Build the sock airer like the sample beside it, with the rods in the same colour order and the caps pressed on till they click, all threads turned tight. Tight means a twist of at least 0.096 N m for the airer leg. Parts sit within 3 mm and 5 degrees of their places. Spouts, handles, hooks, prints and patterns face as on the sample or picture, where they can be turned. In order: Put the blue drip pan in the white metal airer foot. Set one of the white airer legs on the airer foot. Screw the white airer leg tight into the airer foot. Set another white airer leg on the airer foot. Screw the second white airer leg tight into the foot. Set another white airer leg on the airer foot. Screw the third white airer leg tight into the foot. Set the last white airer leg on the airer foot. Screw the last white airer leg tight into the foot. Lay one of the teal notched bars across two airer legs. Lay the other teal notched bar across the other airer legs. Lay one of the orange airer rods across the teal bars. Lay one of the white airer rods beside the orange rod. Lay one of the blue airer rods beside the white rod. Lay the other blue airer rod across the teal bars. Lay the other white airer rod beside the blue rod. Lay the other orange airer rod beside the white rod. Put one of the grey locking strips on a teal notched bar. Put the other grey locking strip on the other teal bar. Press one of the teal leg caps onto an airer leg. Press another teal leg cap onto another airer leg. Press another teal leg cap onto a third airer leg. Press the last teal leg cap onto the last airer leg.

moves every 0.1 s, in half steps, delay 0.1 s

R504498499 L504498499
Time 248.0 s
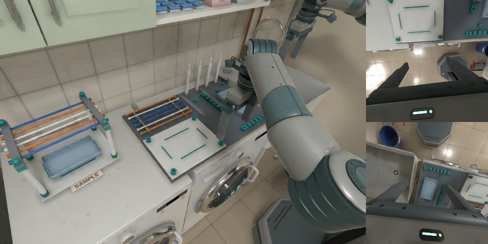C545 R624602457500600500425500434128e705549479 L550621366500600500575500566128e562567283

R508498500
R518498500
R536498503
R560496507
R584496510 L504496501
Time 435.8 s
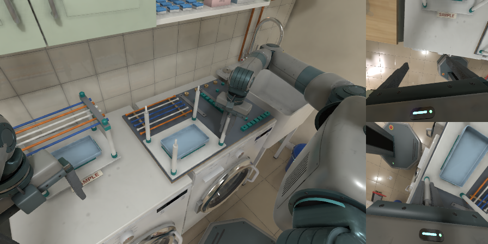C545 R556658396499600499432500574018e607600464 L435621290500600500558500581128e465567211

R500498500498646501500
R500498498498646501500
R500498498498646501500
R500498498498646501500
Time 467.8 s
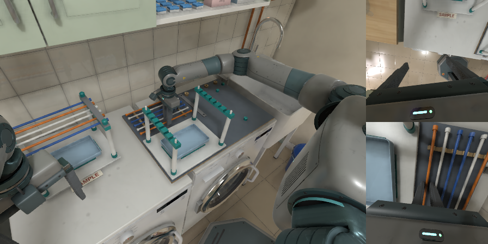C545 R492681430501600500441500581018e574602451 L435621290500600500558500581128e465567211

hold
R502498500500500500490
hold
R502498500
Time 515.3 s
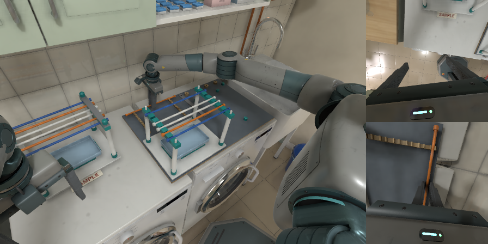C545 R469681461495600507441492580017e555600438 L435621290500600500558500581128e465566211

R502500499
hold
R504498501500500500490
hold
hold
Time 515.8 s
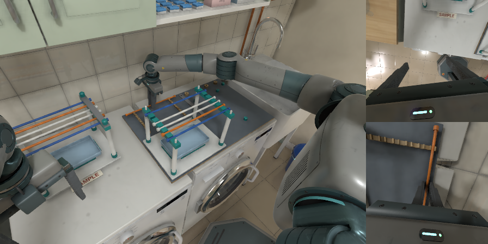C545 R469681461495600507441491580007e555600437 L435621290500600500558500581128e465566211

hold
hold
R502498499500500500497
hold
hold
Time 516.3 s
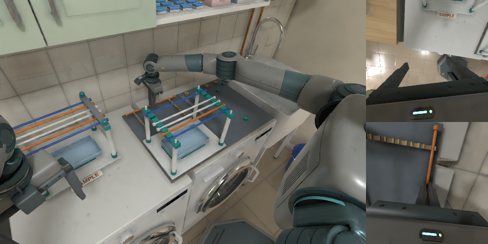C545 R469681461495600507441492580006e555600437 L435621290500600500558500581128e465566211

hold
hold
R504486501
R504472499
R511446488503500503500
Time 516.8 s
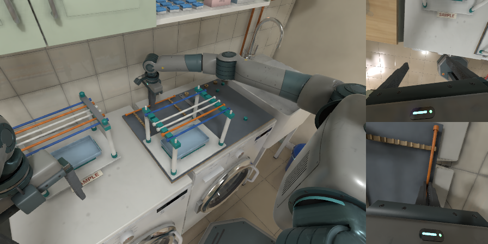C545 R469680461495600507441492580007e555600437 L435621290500600500558500581128e465566211

R521426474505500505500
R536410453508500508500
R550404438512500509500
R558400424514500512500
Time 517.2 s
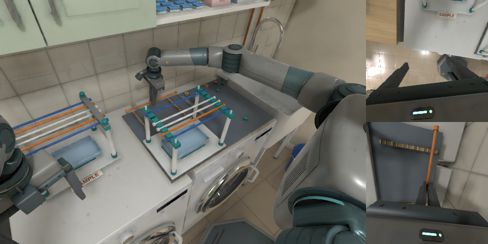C545 R473667456491599511441486580007e564592446 L435621290500600500558500581128e465566211

R564402417514500512500
R565400413514500512500e555438534 Le497502505
R565400413514500510500
R562396416514500510500
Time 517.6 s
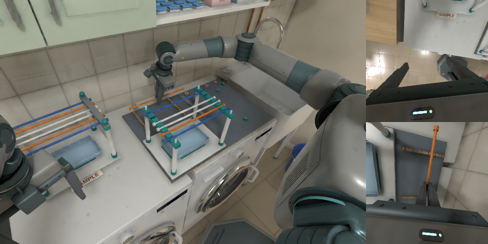C545 R482652442485597520443475578007e575583453 L435621290500600500558500581128e465566210

R559392418512500509500
R558386422
R557384421502500500500
R559390420492500492500
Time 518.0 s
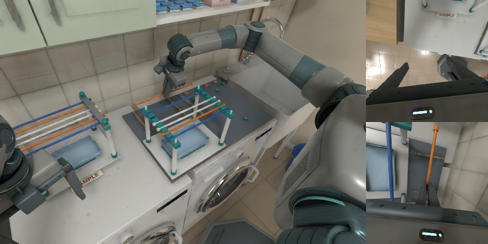C545 R491635430480595525444468576007e579573454 L435621290500600500558500581128e465567211

R559402418483500485500
R560430414474500479500
R563464413469500476500
R560504414467500475500
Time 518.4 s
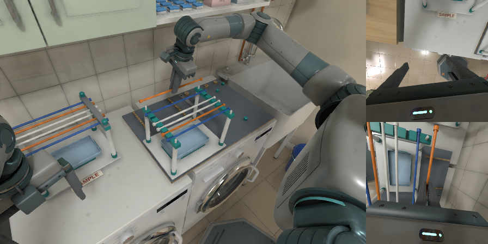C545 R500622417489598515442481579007e578566453 L435621289500600500558500581128e465567211

R557534421469500476500e490526500
R543546443478500482500
R527542465486500488500
R515528483
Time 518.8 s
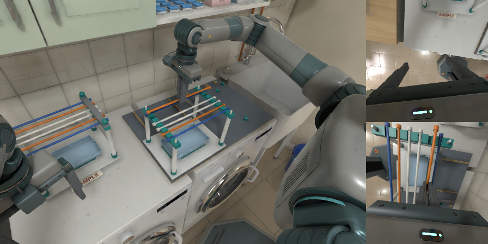C545 R507628406499600502441498580007e577570453 L435621290500600500558500581128e465567211

hold
R505504497498500500500
hold
hold
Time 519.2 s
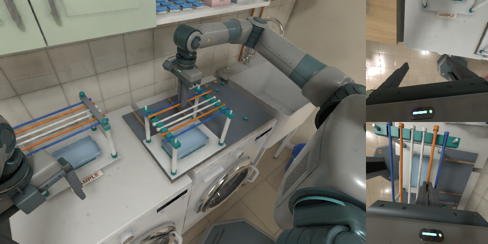C545 R507630405500600500441500580007e577571453 L435621290500600500558500581128e465567211

hold
R501500502
R501502502
R501508502
R504512501
R504516501
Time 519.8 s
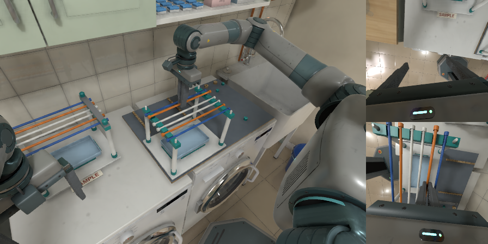C545 R507631406500600500441500580007e577572453 L435621290500600500558500581128e465567211

R504516501
hold
R502506500
hold
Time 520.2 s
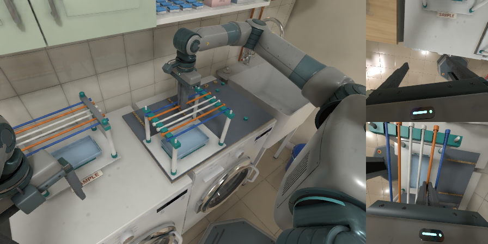C545 R507633406500600500441500580007e577573453 L435621290500600500558500581128e465567211

hold
hold
R504498501500500500509
hold
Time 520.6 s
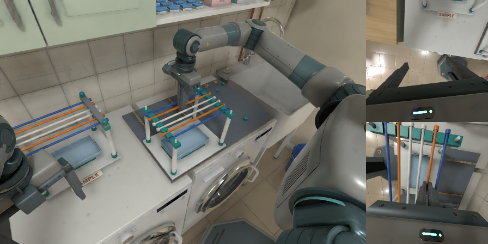C545 R507633406500600500441500580016e577573453 L435621290500600500558500581128e465567211

hold
hold
hold
hold
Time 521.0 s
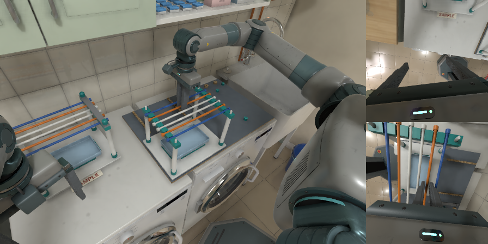C545 R507633406500600500441500580016e577573453 L435621290500600500558500581128e465567211

R502488500
R501476502500498502500
R501462511503492503500
R498456526507484506500
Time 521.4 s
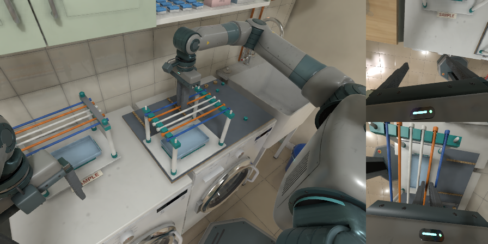C545 R507631406500600500440500580016e578572453 L435621290500600500558500581128e465567211

R492458556517468508500
R488470583526450513503
R491496603532434512500
R497526611533424510505
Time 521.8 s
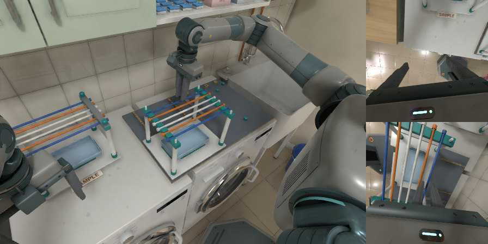C545 R505626417493599511424488563019e582569455 L435621289500600500558500581128e465567211

R504554610528420503500
R510576608522420495504
R517588607514422487500e555546526
R524592603504422483505e554546524
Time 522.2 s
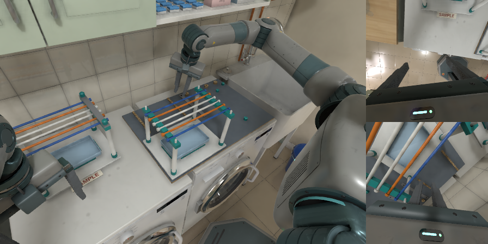C545 R506636434487597519404483523028e590575459 L435621290500600500558500581128e465567211

R535592601498424481500e553544519
R546592598493428480503e553544519 Le499496504
R557590593492430482500
R567588587490432483500
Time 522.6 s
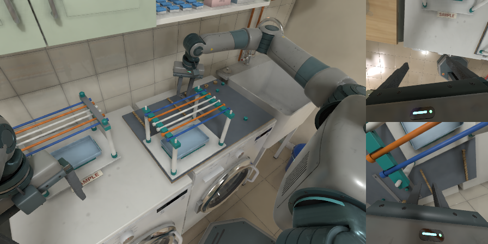C545 R512651450492599512401494484036e600582463 L435621290500600500558500581128e465566211

R572588582489432485500
R576590576487436485500
R569586564488444489500
R557582551490454491500
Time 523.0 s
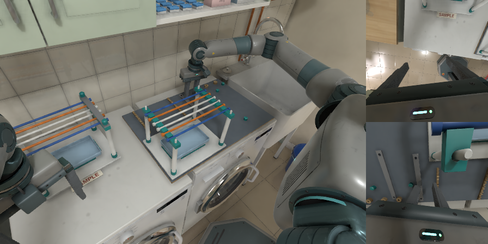C545 R523665462498600503413499451036e609589465 L435621290500600500558500581128e465566211

R537568532493470494500
R522550518
R509528506
R504512501500496500500
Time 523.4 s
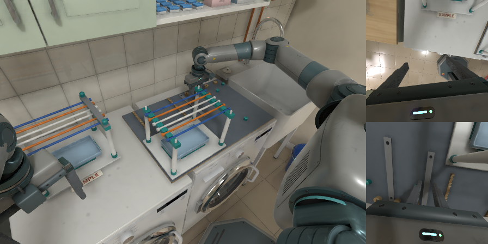C545 R527675466500600500420500440036e612593465 L435621290500600500558500581128e465566211

R502502499500498500500
hold
hold
R502504499
R502510499
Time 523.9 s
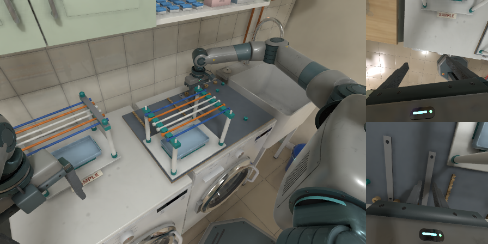C545 R527675466500600500420500440036e612593465 L435621290500600500558500581128e465566211

R501522496
R500532498
R500532498
R502526499
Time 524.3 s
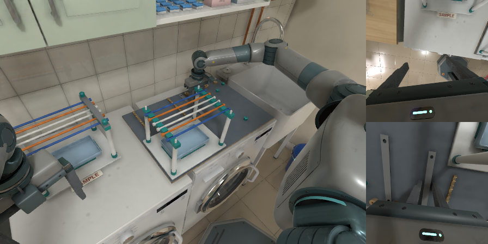C545 R527680466500600500420500439036e611595465 L435621290500600500558500581128e465566211

hold
hold
hold
hold
R502502500500500500482
